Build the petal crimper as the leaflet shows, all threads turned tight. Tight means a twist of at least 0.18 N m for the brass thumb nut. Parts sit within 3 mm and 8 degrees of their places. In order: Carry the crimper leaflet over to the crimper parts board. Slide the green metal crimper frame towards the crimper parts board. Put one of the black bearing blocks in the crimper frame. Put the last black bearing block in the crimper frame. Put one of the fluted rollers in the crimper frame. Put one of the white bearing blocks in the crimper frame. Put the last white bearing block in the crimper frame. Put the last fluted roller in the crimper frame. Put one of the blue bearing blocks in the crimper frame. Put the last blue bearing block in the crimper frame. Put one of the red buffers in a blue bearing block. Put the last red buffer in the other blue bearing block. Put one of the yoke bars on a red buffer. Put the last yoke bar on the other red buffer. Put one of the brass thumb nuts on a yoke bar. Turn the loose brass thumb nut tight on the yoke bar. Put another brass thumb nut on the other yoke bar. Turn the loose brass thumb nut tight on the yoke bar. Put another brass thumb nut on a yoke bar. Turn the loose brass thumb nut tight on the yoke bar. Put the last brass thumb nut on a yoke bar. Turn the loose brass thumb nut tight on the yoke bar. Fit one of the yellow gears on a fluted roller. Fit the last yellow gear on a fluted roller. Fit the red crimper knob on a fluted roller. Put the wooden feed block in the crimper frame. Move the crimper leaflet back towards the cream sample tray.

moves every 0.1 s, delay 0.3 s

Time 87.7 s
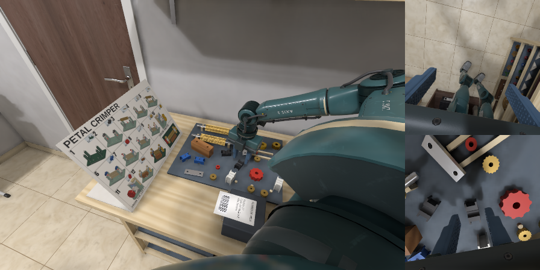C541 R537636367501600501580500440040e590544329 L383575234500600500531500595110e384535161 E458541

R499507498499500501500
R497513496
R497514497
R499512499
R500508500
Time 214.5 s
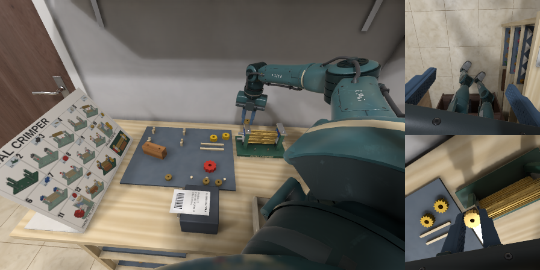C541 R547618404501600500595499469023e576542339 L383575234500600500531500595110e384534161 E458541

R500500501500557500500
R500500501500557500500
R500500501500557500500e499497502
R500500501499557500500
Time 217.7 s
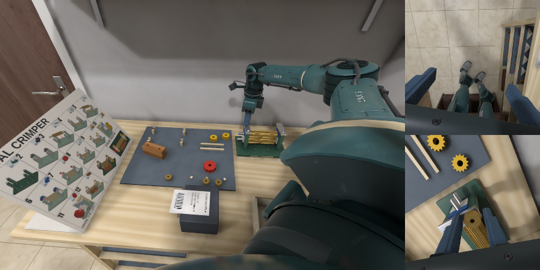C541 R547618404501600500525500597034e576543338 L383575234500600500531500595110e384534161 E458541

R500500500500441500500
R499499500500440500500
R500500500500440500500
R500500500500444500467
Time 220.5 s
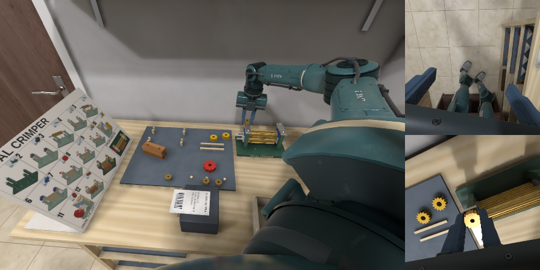C541 R547618404501600500595499468023e576542339 L383575234500600500531500595110e384534161 E458541

R500500500500557500500
R500500500500557500500
R500500500500557500500
R500500500500557500500
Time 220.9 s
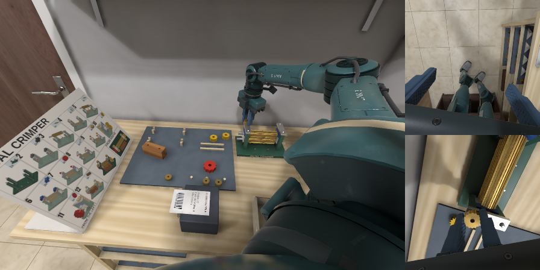C541 R547618404501600500539499408023e576542339 L383575234500600500531500595110e384534161 E458541

R500500500500557500500
R500500500500553500500
R500500500500534500500
hold
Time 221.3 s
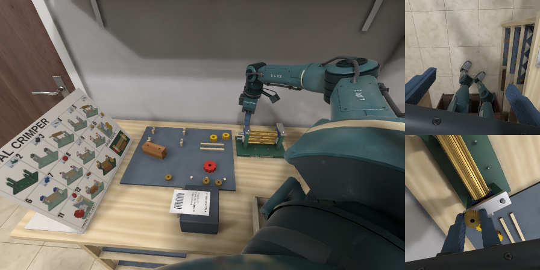C541 R547618404501600500457500410023e576542339 L383575234500600500531500595110e384534161 E458541

R500500500500502500500
hold
R500500500500499500511
R500500500500490500500
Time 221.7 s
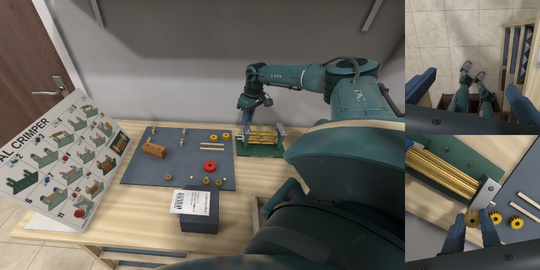C541 R547618404501600500425500434023e576542339 L383575234500600500531500595110e384534161 E458541

R500500500500479500500
R500500500500464500500
R500500500500452500500
R500500500500446500500e499498502
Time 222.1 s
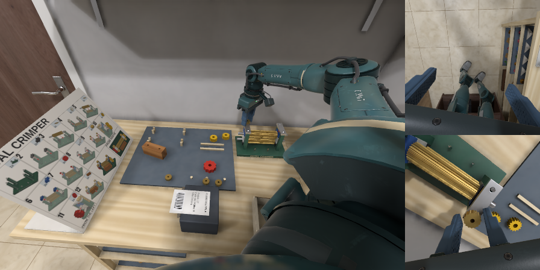C541 R547618404501600500432500427034e576542339 L383575234500600500531500595110e384534161 E458541

R500500500500444500500
R500499500500444500500
R500500500500445500500
R500500500500445500500
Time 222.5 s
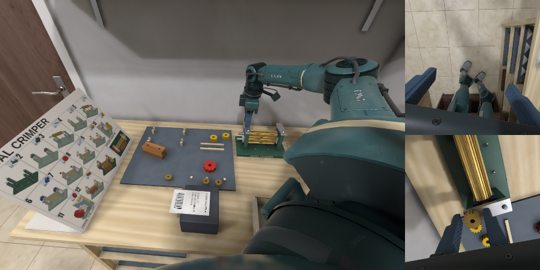C541 R547618404501600499496499400034e576542339 L383575234500600500531500595110e384534161 E458541

R500500500500445500500
R500500500500445500500
R500500500500444500500
R500500500500444500500e501498499
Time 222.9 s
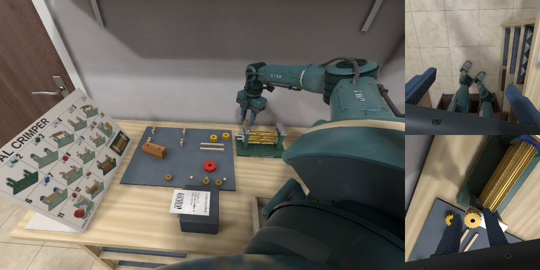C541 R547618404501600499571499429034e576542339 L383575234500600500531500595110e384534161 E458541

R500501500500444500500
R500500500500445501500
R500500500500445501500
R500500500500445500500
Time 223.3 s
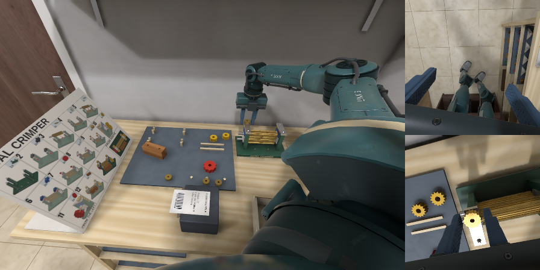C541 R547618404501600499600499504034e576542339 L383575234500600500531500595110e384534161 E458541

R500500500500444500500
R500500500500444500500
R501500500500445500500e500496501
R500500500500445500500
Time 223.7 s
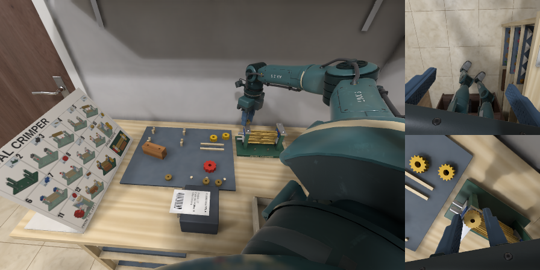C541 R547618404501600499565500576034e576543339 L383575234500600500531500595110e384534161 E458541

R499499500500445501500
R500500500500444500500
R501501500500448500467
R500500500500467500500
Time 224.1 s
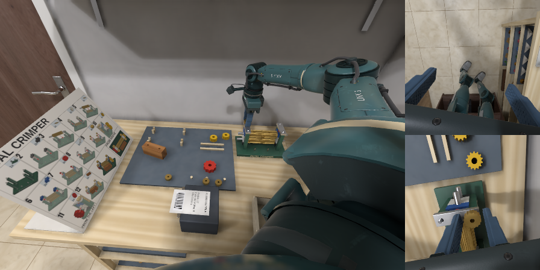C541 R547618404501600500488501599034e576542339 L383575234500600500531500595110e384534161 E458541

hold
hold
R500500500500504500500
R500500500500524500500
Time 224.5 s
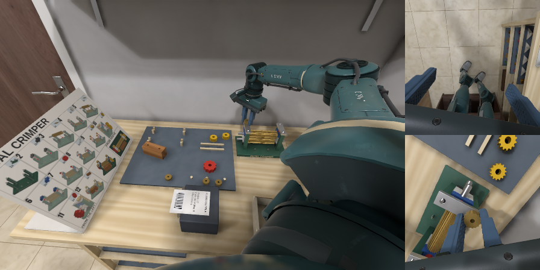C541 R547618404501600500434501575023e576543339 L383575234500600500531500595110e384534161 E458541

R500500500500546500500
R500500500500557500500
R500500500500559500500
R500500500500559500500
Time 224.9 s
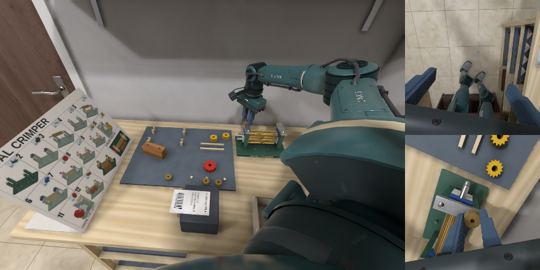C541 R547618404501600500446501584023e576543339 L383575234500600500531500595110e384534161 E458541

R500500500500558500500e499496502
R500500500500558500500
R500500500500559500500
R500500500500559500500
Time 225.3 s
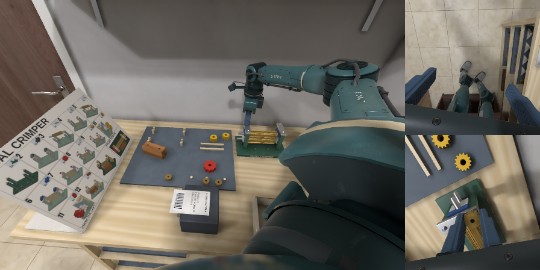C541 R547618404501600500538500592023e576543338 L383575234500600500531500595110e384534161 E458541

R500500500500559500500
R500500500500558500500
R500500500500558500500
R500500500500559500500
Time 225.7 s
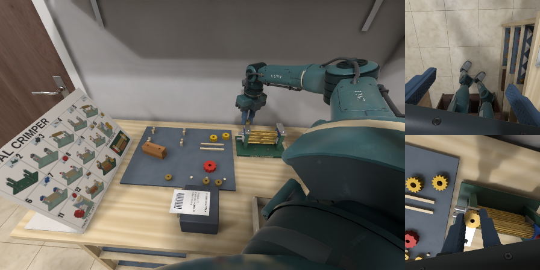C541 R547618404501600500595499530023e576542339 L383575234500600500531500595110e384534161 E458541

R500500500500559500500
R500500500500559500500e499497502
R500500500500559500500
R500500500500561500500
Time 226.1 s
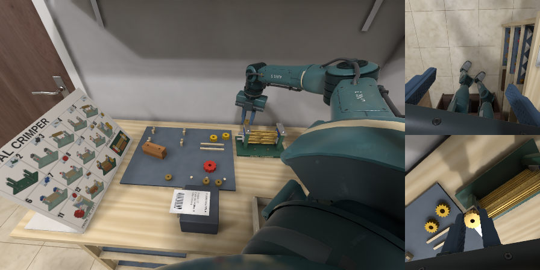C541 R547618404501600500585499447023e576542338 L383575234500600500531500595110e384534161 E458541

R500500500500557500500
R500500500499536500500
R500500500500514500500
R500500500500503500500
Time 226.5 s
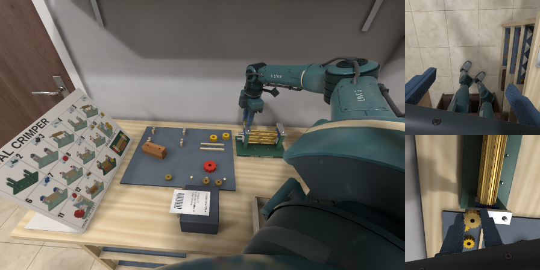C541 R547618404501600500515500401025e576542339 L383575234500600500531500595110e384534161 E458541

hold
hold
R500500500500516500500
R500500500500533500500
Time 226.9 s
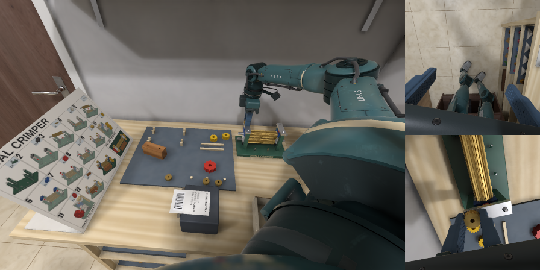C541 R547618404501600500493500400023e576542339 L383575234500600500531500595110e384534161 E458541

R500500500500540500500
R500500500500538500500
R500500500500524500500
hold
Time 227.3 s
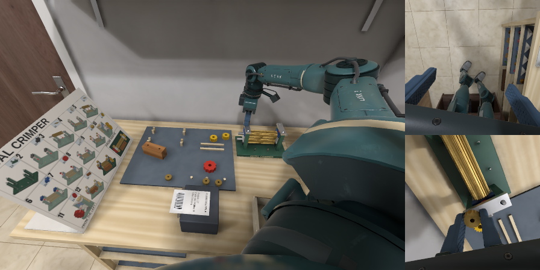C541 R547618404501600500465500406024e576542339 L383575234500600500531500595110e384534161 E458541

R500500500500502500500
hold
R500500500500501500510
R500500500500501500509
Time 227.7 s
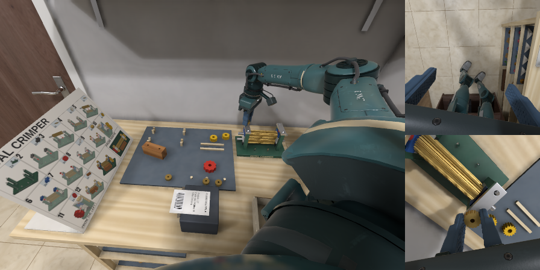C541 R547618404501600500440500420024e576542339 L383575234500600500531500595110e384534161 E458541

hold
hold
hold
hold
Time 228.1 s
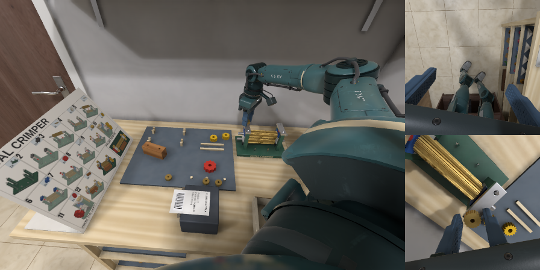C541 R547618404501600500439500421033e576542339 L383575234500600500531500595110e384534161 E458541

R499488498
R497477495500498500509
R491479483500489500500
R484490469500479500500
R479502461500473500500
R477510458500472500500
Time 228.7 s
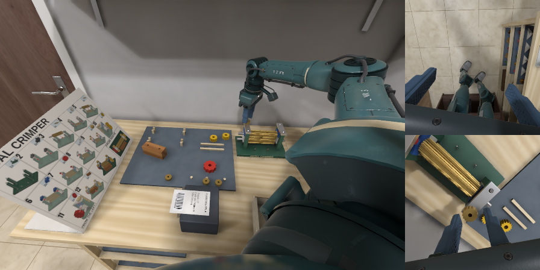C541 R546614403501600500440500420035e578541338 L383575234500600500531500595110e384534161 E458541

R476518456500471500500
R475522454499469500500
R474524453499468500500
R474525453500469500500
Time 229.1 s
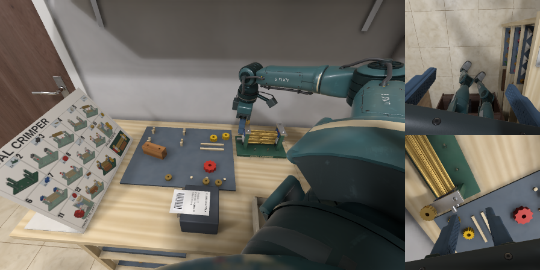C541 R538613388501600501472501404042e586541332 L383575234500600500531500595110e384534161 E458541

R474526453500469501500e495500504 Le501500500
R474525454499469501500
R476523458499470500500
R480523462500473500500
